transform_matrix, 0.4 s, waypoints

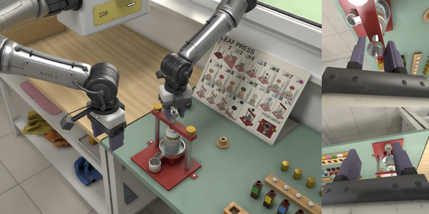R 471 -341 326, 0 0 -100, -100 0 0, 60. L 429 -51 221, 0 0 -100, 44 90 0, 35. Base. Camera 1067 -728 994, -56 54 -63, 68 73 2
right matrix: 0.002 -1.000 -0.001 0.471 -1.000 -0.002 -0.002 -0.341 0.002 0.001 -1.000 0.326; gripper: 0.060
left matrix: -0.898 0.440 0.002 0.429 0.440 0.898 0.000 -0.051 -0.002 0.001 -1.000 0.221; gripper: 0.035
base: 0.000 0.000 0.000

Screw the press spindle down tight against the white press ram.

right matrix: 0.001 -1.000 0.003 0.471 -1.000 -0.001 -0.001 -0.341 0.001 -0.003 -1.000 0.326
left matrix: -0.896 -0.445 0.002 0.429 -0.445 0.896 0.002 -0.051 -0.002 0.001 -1.000 0.222
base: -0.001 0.000 0.000
